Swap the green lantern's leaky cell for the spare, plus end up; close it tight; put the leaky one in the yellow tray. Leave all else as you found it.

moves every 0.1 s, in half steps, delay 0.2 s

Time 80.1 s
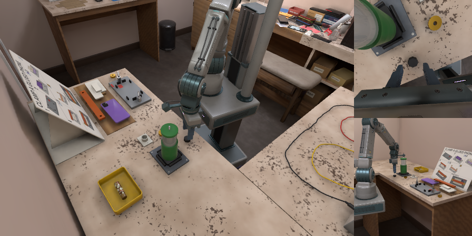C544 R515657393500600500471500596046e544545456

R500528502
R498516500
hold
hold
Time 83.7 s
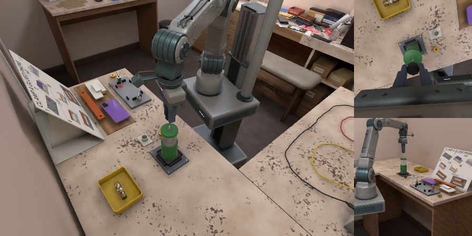C544 R497614372500600500460500592026e538549449

R500508500
R500512500
R500512500
R500512500
R500510500
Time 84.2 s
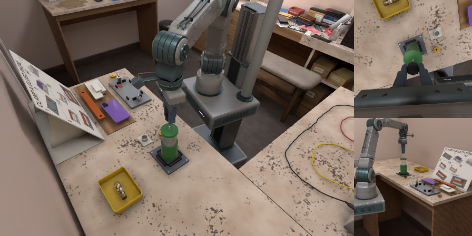C544 R497615372500600500460500592026e538549449

R500510500
R500510500
R500510500
R500510502
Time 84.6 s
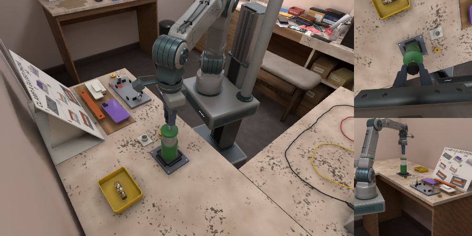C544 R497617372500600500460500592026e538549449

R500510502
R500510500
R500512500
R500512500
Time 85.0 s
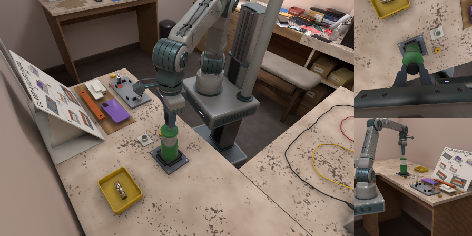C544 R497619372500600500460500592026e538549449

R500510500
R500510500
R500510500
R500510502
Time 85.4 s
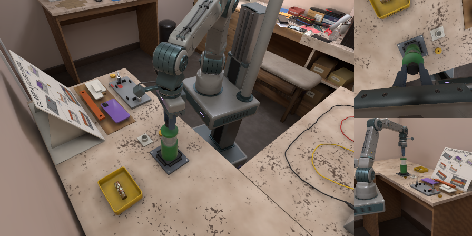C544 R497622372500600500460500592026e538549448

R500510500
R500510500
hold
hold
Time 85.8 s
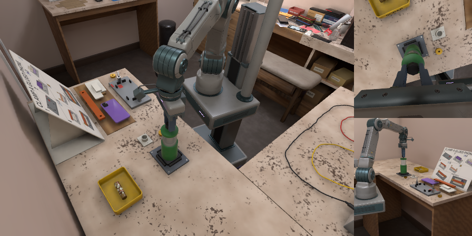C544 R497624372500600500460500592026e538549448

R500504500500504500500
R500504500500522500500e509502495
R500504502500548500500
R500504502500578500500
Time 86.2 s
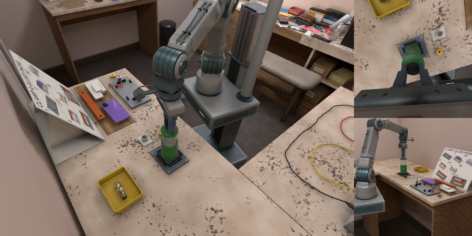C544 R497624372500600500461500592026e538549448

R500504502500600500500
R500504500500612500500e521506487
R502504500500614500500
R502504500500614500500
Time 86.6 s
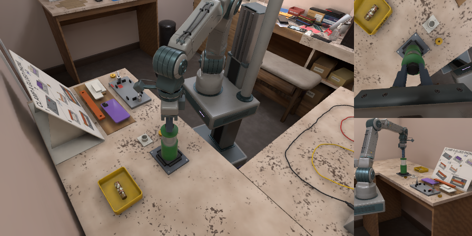C544 R497624372500600500508500600026e540550447

R500504500500614498500e521506487
R500504500500614498500
R502504500500610500500
R502504502500586500500
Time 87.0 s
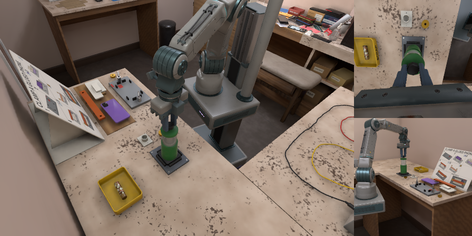C544 R497624372500600500577500564026e544551445

R502504500500558500500
R502504500500542500500e513506490
R502504500500538500500
R502504500500538500500
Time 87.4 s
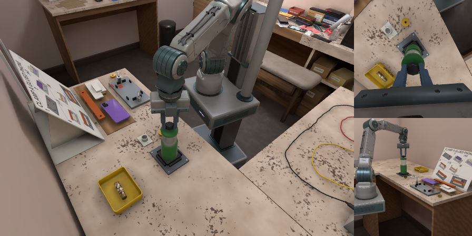C544 R497624372500600500600500509026e547552443

R500504500500544500500
R500504500500568498500
R502504500500590500500e522512485
R502504500500580500500
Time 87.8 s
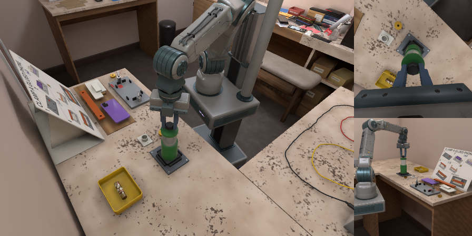C544 R497624372500600500598500482026e549553442

R502504500500558500500
R500504500500542500500
R502504500500540500500
R502504500500538500500
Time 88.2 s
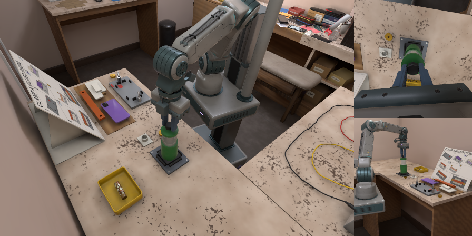C544 R497624372500600500576500436026e552555439

R502504500500544500500e515508490
R502504500500568500500
R502504500500594500500e526518479
R502504500500610500500
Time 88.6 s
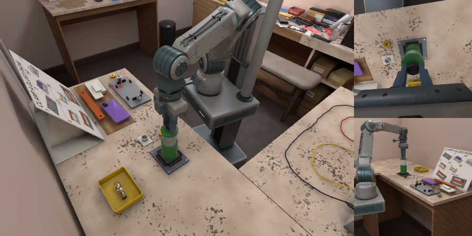C544 R497624372500600500556500417026e554556438

R502504500500614498500e529526474
R502504500500614500500
R502504500500614500500
R502504500500614500500e527532473
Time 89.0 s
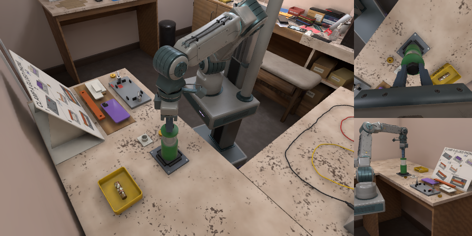C544 R497624372500600500488500401026e559559434

R500504500500616498500
R502504500500614500500
R502504500500614500500e523536471
R502504500500614500500
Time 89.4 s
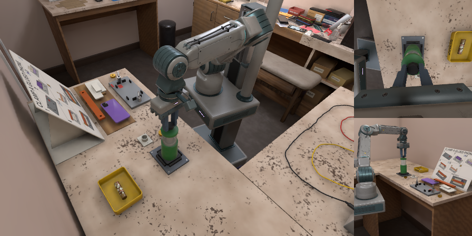C544 R497624372500600500421500439026e564565429

R502504500500608500500
R502504500500570500500
R502504500500530500500
hold
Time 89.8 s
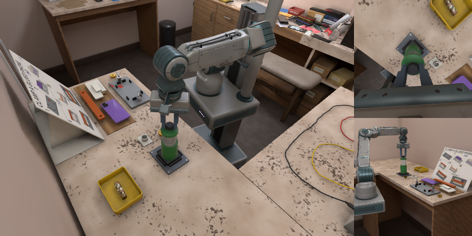C544 R497625372500600500401500513026e568572423

hold
R500500500
hold
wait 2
R500502500500476500514
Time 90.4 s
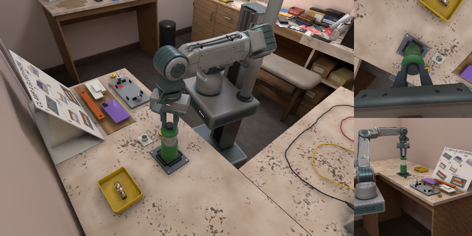C544 R497624372500600500403500525026e568573423

R502504500500450500500
R500504500500422500500
R500500500500402500500e485472522
R498498500500390500500
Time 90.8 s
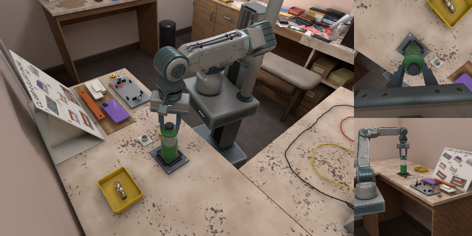C544 R497625372500600500400500503040e568571424

R500500500500388500500
R500500502500388500500e479470525
R500500502500388500500
R500500500500388500500
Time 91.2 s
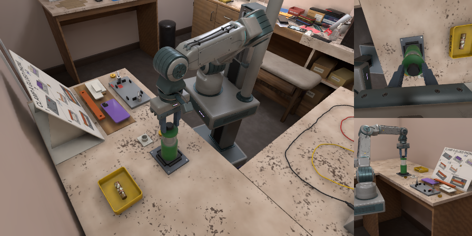C544 R497625371500600500426500433040e564565429

R500500500500388500500
R498498500500390502500e476478521
R500498500500390502500
R500500500500388500500
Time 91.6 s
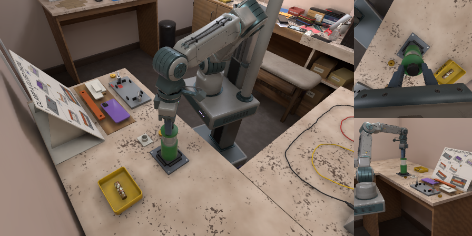C544 R497625371500600500496500400040e559559434

R498500502502388500500e474484519
R498500502500388500500
R502500500500388500500
R500500500500388500500e478488515
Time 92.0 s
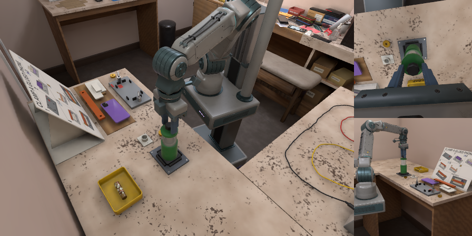C544 R497625372500600500567500426040e553555438

R498498500500390500500
R500500500500390502500
R500500502500388500500
R500500502500388500500e481494510
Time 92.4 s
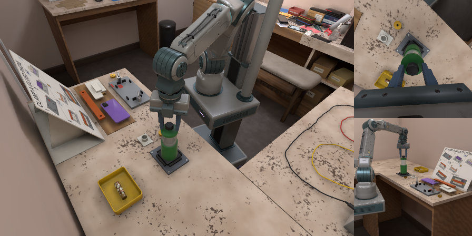C544 R497625371500600500600500495040e549553442

R500500498500388500500
R500500500500388502500
R498498500500388502500
R500500502500388500500
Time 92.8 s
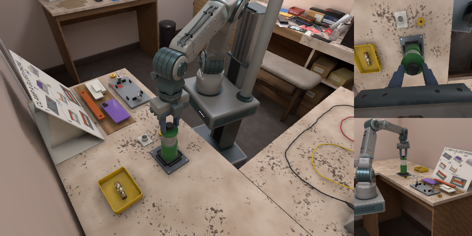C544 R497625371500600500573500568040e544551444

R500500500500388500500e485498508
R500500500500390500500
R500500500500396500500
R500500500500432500500
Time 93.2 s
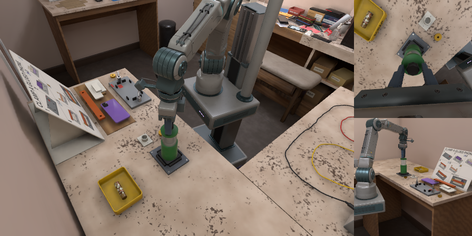C544 R497625372500600500503500600040e540550447

hold
R502500500500496500500
hold
R500500500500504500460
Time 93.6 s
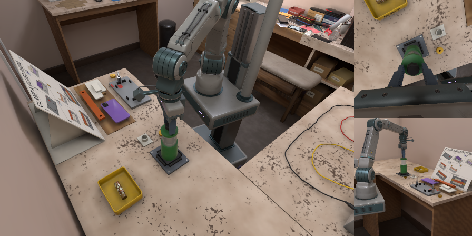C544 R497625372500600500464500593040e538550448

R500500500500524500500
R500500500500548500500
R500500500500578500500e517502492
R500500500500600500500
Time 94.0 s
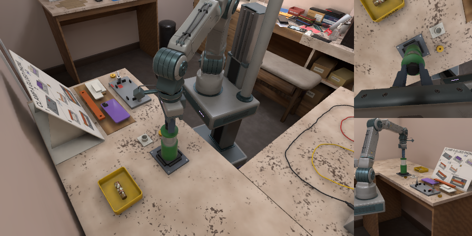C544 R497625371500600500474500597027e538550448

R500500500500610500500
R498500502500612500500
R500500502500612500500e523506487
R500500502500614500500
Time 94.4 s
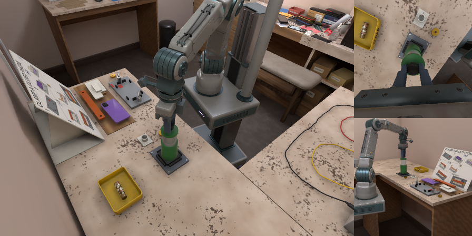C544 R497625371500600500542500591026e541550446

R500500500500614500500
R500500502500612498500
R500500502500612498500e522510483
R502500502500612498500
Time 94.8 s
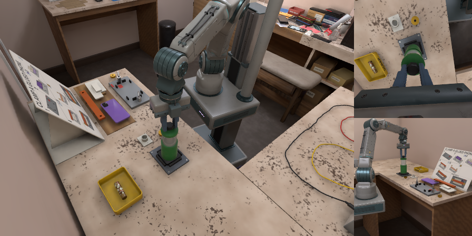C544 R497625371500600500594500534026e545551444

R502500500500612500500
R500500500500614498500e524514481
R500500500500614498500
R500500500500608498500
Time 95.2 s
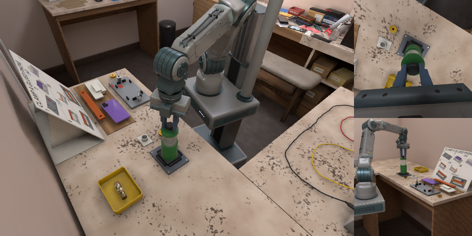C544 R497625372499600500590500457026e550553441

R500500500500582500500
R500500502500556500500
R500500502500540500500e513508490
R500500500500538500500
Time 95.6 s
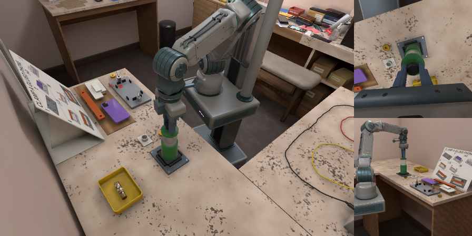C544 R497625372500600500544500410026e554556438

R502500500500538500500
R500500500500542500500
R500500502498566498500
R500500500498594498500e524520479
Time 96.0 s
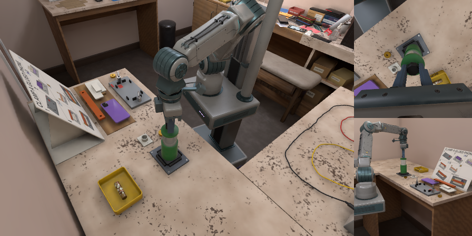C544 R497625372499600500518500402026e557557436

R502500500500608500500
R502500500500612500500
R500500500500612500500
R500500500498612500500e525532473
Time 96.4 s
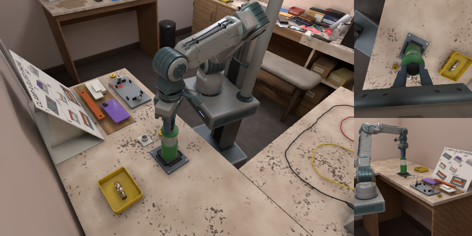C544 R497625372500600500455500411026e561561432

R500500500500612500500
R502500500500614500500
R500500502500614500500e519534474
R500500502500606500500
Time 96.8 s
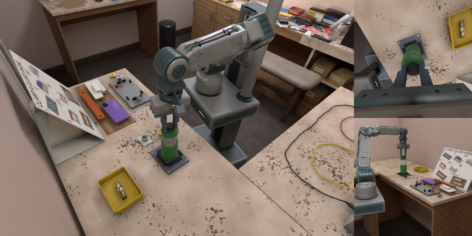C544 R497625371500600500405500470026e565567427

R500500500500568500500
R500500500
R500500502500504500500
hold
